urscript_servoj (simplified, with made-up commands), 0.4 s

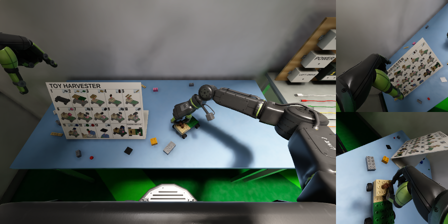R joints 63 32 -85 81 103 -55 -64, 455 -61 820, 1 2 -100, -15 99 2, 4, tips 19 33 106, 19 59 107, 7 45 62, -10 43 56, -22 42 51. L joints 63 82 -28 118 89 -89 24, 400 362 1172, 0 -1 -100, -98 18 0, 70, tips 15 13 123, 15 -101 125, 6 -43 74, -10 -40 66, -21 -39 60. Torso joints 456. Base. Head 0 54. Camera 94 2 1416, 59 0 -81, 0 -100 0
right: servoj([1.0911, 0.5643, -1.4832, 1.4108, 1.7919, -0.9529, -1.1123])
right: rq_move(245)
right: set_thumb([0.019, 0.033, 0.106])
right: set_index([0.019, 0.059, 0.107])
right: set_middle([0.007, 0.045, 0.062])
right: set_ring([-0.010, 0.043, 0.056])
right: set_little([-0.022, 0.042, 0.051])
left: servoj([1.1000, 1.4342, -0.4906, 2.0639, 1.5455, -1.5463, 0.4144])
left: rq_move(69)
left: set_thumb([0.015, 0.013, 0.123])
left: set_index([0.015, -0.101, 0.125])
left: set_middle([0.006, -0.043, 0.074])
left: set_ring([-0.010, -0.040, 0.066])
left: set_little([-0.021, -0.039, 0.060])
set_torso([0.456])
set_base([0.000, 0.000, 0.0000])
set_head([0.0008, 0.9427])

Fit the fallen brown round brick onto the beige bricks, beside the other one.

right: servoj([1.0946, 0.5702, -1.4829, 1.4224, 1.7867, -0.9547, -1.1026])
right: rq_move(249)
right: set_middle([0.007, 0.045, 0.063])
right: set_little([-0.021, 0.042, 0.051])
left: servoj([0.9888, 1.5660, -0.5262, 2.0469, 1.5854, -1.3637, 0.3271])
left: rq_move(115)
left: set_thumb([0.015, -0.001, 0.124])
left: set_index([0.015, -0.090, 0.125])
